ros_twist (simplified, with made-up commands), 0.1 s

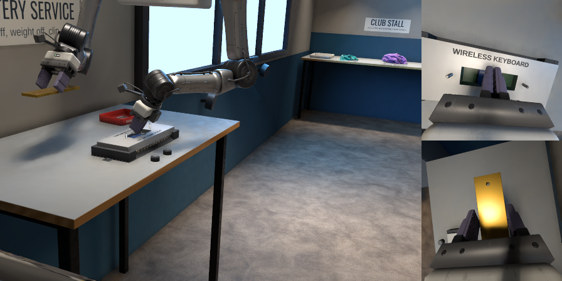R 447 -175 211, 64 -6 -76, -10 -100 0, 54. L 261 14 64, -9 -49 -87, -100 8 5, 3. Base. Camera 1587 646 442, -93 -26 -27, -29 96 5

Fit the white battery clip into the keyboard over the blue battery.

right_twist: {linear: {x: 0.000, y: 0.000, z: 0.000}, angular: {x: 0.00, y: 0.00, z: 0.00}}
right_gripper: {position: 0.044}
left_twist: {linear: {x: -0.008, y: 0.007, z: -0.021}, angular: {x: -0.24, y: -0.05, z: -0.05}}
left_gripper: {position: 0.000}
cmd_vel: {linear: {x: 0.000, y: 0.000}, angular: {z: 0.00}}
